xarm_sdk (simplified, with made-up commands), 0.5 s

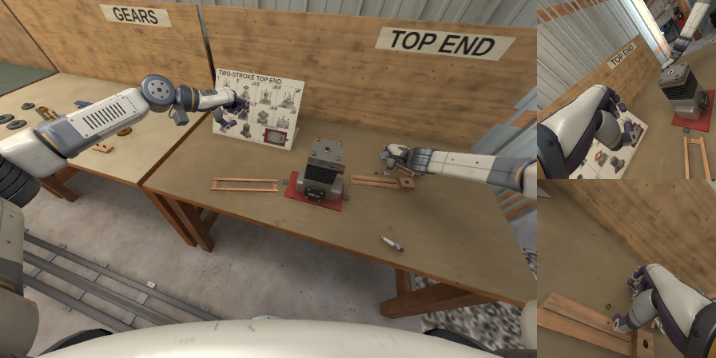R 677 -470 64, 23 -4 -97, 95 -19 23, 44, tips 15 6 121, 15 86 120, 6 43 74, -10 40 66, -21 39 59. L 639 84 292, 22 -45 -87, -39 77 -50, 10, tips 18 -29 106, 18 -65 108, 6 -44 74, -10 -40 66, -21 -39 59. Base. Head 0 50. Camera 126 -1 633, 64 0 -77, 0 -100 0
right.set_servo_cartesian([677.5, -469.8, 64.1, 166.6, -0.3, 79.0])
right.set_gripper_position(386)
right.move_thumb(15.4, 6.0, 121.0)
right.move_index(15.3, 85.9, 120.2)
right.move_middle(5.9, 43.4, 74.3)
right.move_ring(-9.8, 39.9, 66.4)
right.move_little(-21.3, 38.9, 59.5)
left.set_servo_cartesian([639.0, 83.9, 292.1, -150.1, 0.0, -153.4])
left.set_gripper_position(91)
left.move_thumb(17.5, -28.9, 106.3)
left.move_index(17.7, -64.7, 107.8)
left.move_middle(6.5, -43.8, 74.0)
left.move_ring(-10.2, -40.4, 65.9)
left.move_little(-21.2, -38.8, 59.3)
base.move(0.0, 0.0, 0.0)
head.move(0.0, 50.4)

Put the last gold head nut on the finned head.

right.set_servo_cartesian([676.9, -469.0, 53.8, 172.6, 0.0, 47.0])
right.set_gripper_position(152)
right.move_thumb(17.0, 23.9, 106.2)
right.move_index(17.2, 69.6, 107.2)
right.move_middle(5.9, 43.6, 73.8)
right.move_ring(-9.9, 40.0, 66.6)
right.move_little(-21.7, 38.9, 59.2)
left.set_servo_cartesian([639.3, 84.3, 291.9, -150.1, 0.0, -153.4])
left.set_gripper_position(93)
left.move_thumb(17.9, -28.5, 106.0)
left.move_middle(5.7, -43.8, 73.7)
left.move_ring(-10.3, -40.4, 65.9)
left.move_little(-20.7, -38.8, 59.1)
head.move(-0.1, 50.4)
